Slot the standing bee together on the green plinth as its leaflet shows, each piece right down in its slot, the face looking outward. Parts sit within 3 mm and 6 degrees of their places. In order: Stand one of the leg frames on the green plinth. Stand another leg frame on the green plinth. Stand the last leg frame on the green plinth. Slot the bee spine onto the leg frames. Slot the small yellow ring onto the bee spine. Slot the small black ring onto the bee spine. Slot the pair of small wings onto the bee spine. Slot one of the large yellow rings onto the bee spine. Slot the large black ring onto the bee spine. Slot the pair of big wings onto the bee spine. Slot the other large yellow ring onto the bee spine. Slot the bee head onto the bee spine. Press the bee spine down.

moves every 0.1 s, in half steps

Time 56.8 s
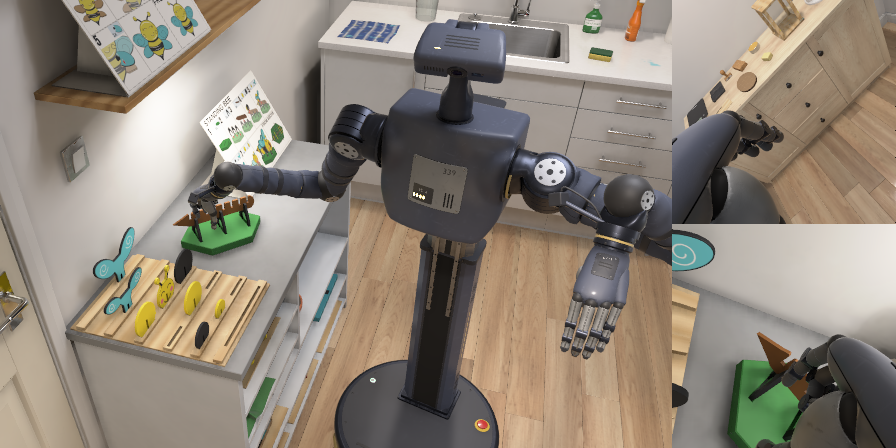C537 R414776616500600506425496566034t515514625i515584626m506543575r490540566l479539560e501755632 L604696440500600500546500589096t515512623i521394624m504394625r487393622l472396602e679694481

R527512404496478499500t500509500i500489500
R527512404496478499500t500508500i500488500
R526512406497478500500e498510482
R527512407499478499500t501503499i501494499m500500499r500500499l500500499e495508482
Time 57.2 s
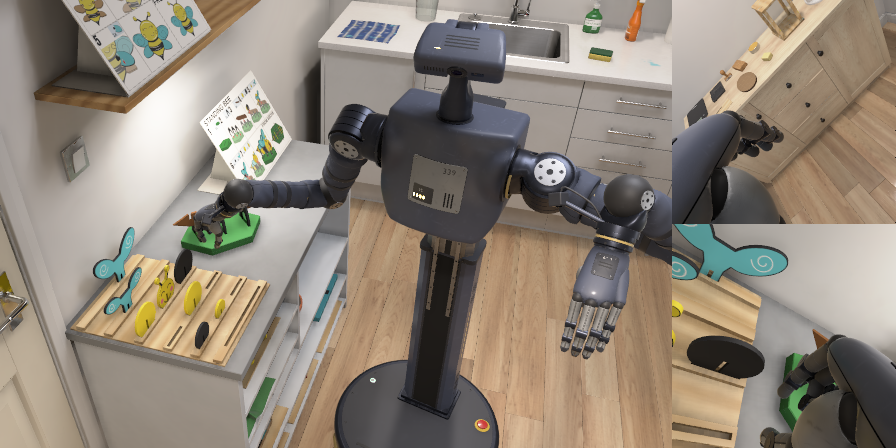C537 R421779593500600504414498551016t515525625i515569626m506543575r490540566l479539560e502758627 L604696440500600500546500589096t515512623i521394624m504394625r487393622l472396602e679694481

R527512407496478499500t500502500i500496500r499500500e492510476
R527512407496480499500i500497499r499500500e492514473
R529512406497478500500t500505499i500494499m500500499r500500499l501500499e489514471
R527512407497478500500t500501500i500499500m500500501r501500500l501500500e488512469
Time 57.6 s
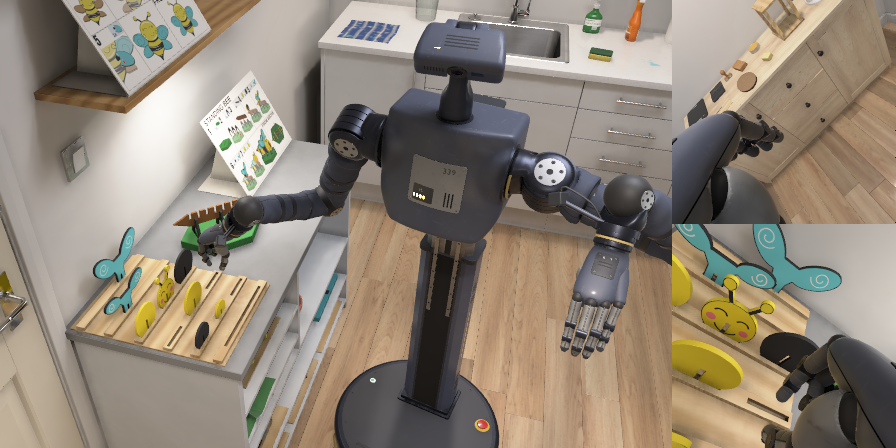C537 R427781572499600502407499537010t515528624i516564625m506543573r490540565l479539559e500761622 L604696441500600500546500589096t515512623i521394624m504394625r487393622l472396602e679694481

R524512410496480499500t500504499i500496499m500501500r501500500
R521518429497484497500t500500501i499502501m500500501r500500501l500500501
R513528460499490499500t500503500i500498500
R505526483t500499501i500502501
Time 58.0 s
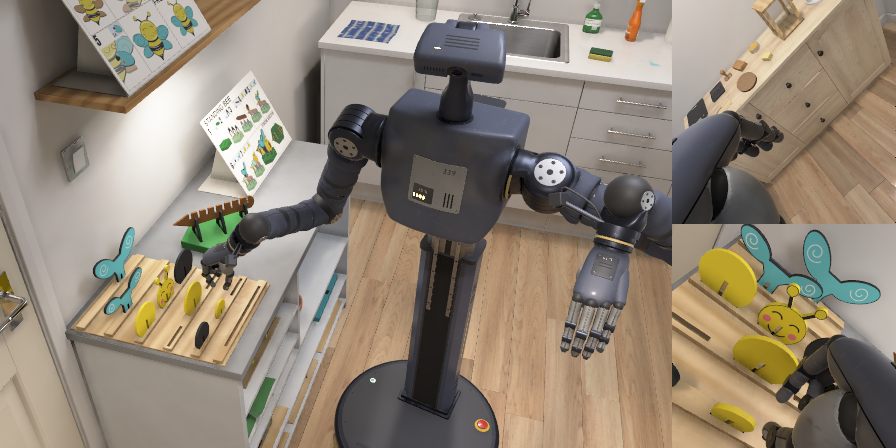C537 R431786559500600501404500527009t515530624i515564625m506543574r490540566l479539560e498763616 L604696440500600500546500589096t515512623i521394624m504394625r487393622l472396602e679694481

R501512496t500499500i500501500
hold
hold
R500500500
R500512500t500503499i500498499
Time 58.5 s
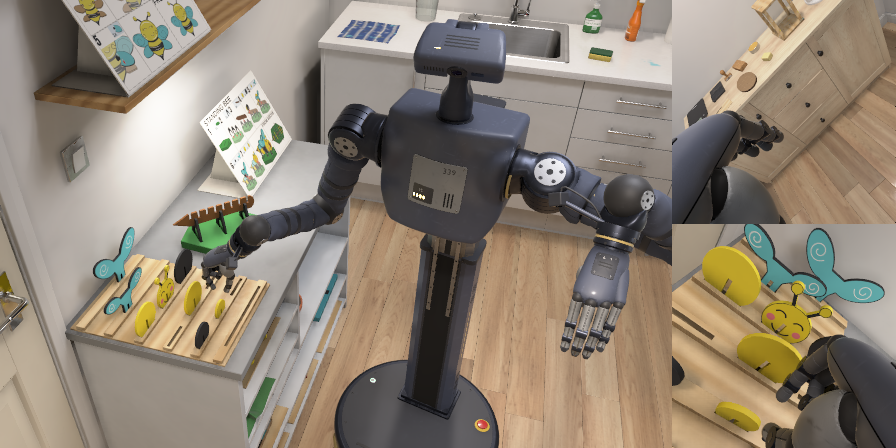C537 R431787559500600500404500528011t515529624i515565625m506543574r490540566l479539560e499763616 L604696441500600500546500589096t515512623i521394624m504394625r487393622l472396602e679694481

R499532501t501508498i501493498m500500498r500500498l500500499
R499544501500498500500t500502500i500499500m500501500r500501500l501500500
R499546501t500504499i500496499m500500499r500500499l500500499
R499534501t499501501i499500501m500500501r500500501l500500501e507498507
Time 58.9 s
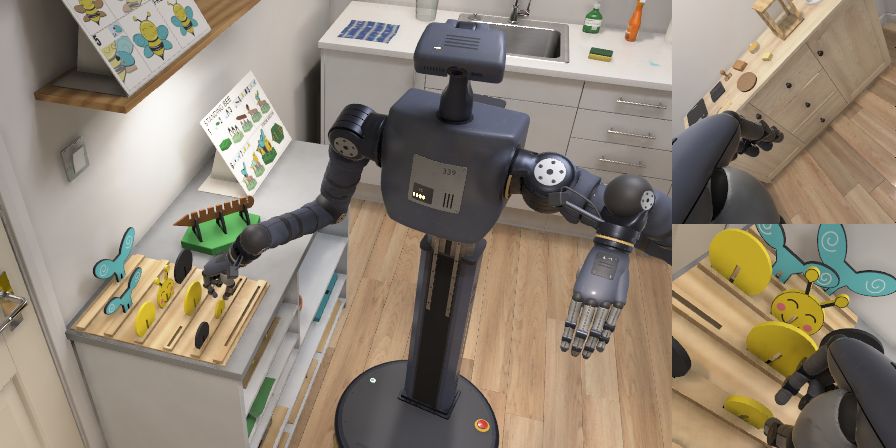C537 R431795559500600500404500527005t515533624i516561624m506544574r490540566l479539559e502764616 L604696441500600500546500589096t515512623i521394624m504394625r487393622l472396602e679694481

R500518500i500499501
Rt500501501i500499501
Rt500503500i500496500
Rt500504500i500495500
